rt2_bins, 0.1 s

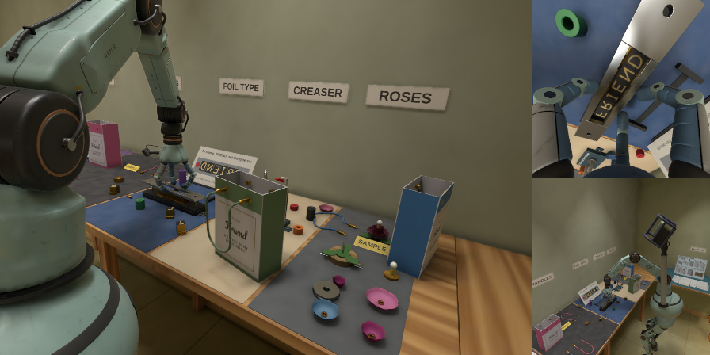R 458 295 57, -2 -1 -100, 100 0 -2, 51, tips 0 -42 142, 24 17 134, -24 17 136. Base. Camera -151 -429 396, 82 49 -31, 53 -85 5

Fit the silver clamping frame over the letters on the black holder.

0 129 128 127 126 126 126 191 128 128 128 128 128 128 128 128 128 128 128 128
